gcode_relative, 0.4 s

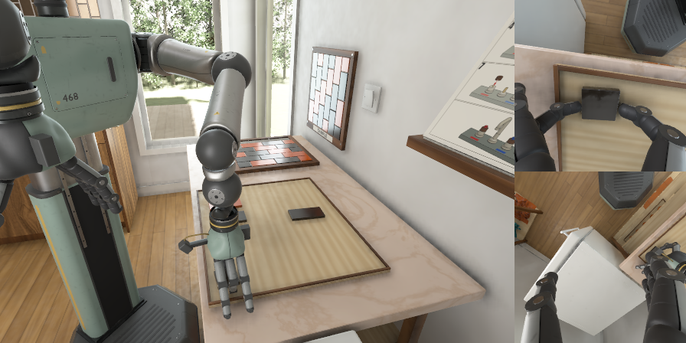R 469 -292 290, 0 0 -100, 0 100 0, 126, tips 0 -75 145, 23 74 147, 0 74 147, -23 74 147. L 551 -36 13, 0 0 -100, -74 67 -1, 50, tips 0 35 131, 23 -102 129, 0 -33 132, -23 -103 129. Base. Camera 860 -426 520, -46 77 -44, 86 51 0

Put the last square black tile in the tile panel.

T2 G91 G1 X0.1 Y0.0 Z0.5 A0.0 B0.0 C0.0 S45.3
T2 M100 (thumb) 0.0 2.1 2.1
T2 M100 (middle) 0.0 1.7 -0.4
T2 M100 (ring) 0.0 1.5 1.5
